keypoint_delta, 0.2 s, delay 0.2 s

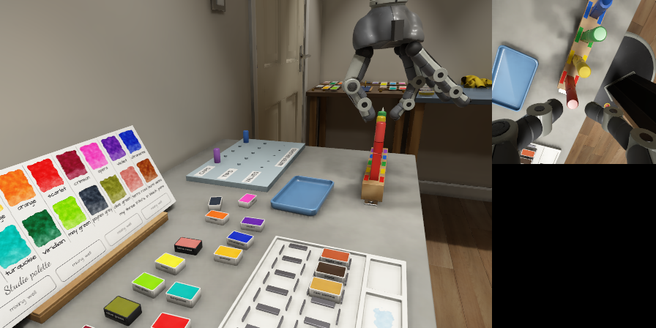R 253 124 623, 5 100 0, 99 -5 -9, 26, tips 0 -26 176, 30 124 158, 0 24 178, -30 125 157. Base. Camera 302, -1 34 94, 100 4 0

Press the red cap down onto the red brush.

R501515500499500497499500497t500500500i500501500m500501499r500500500 B500500500
